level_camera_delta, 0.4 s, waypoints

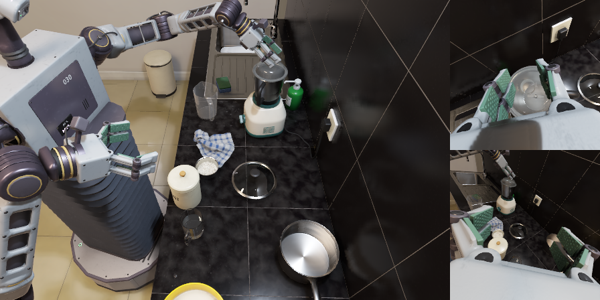R -193 480 415, 71 38 60, 65 -1 -76, 112. L 180 589 949, 74 66 -13, -18 1 -98, 53. Camera 959, 0 77 64, 100 1 0

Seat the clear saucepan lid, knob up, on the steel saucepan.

R569558541496496504500 L468470528500500500526
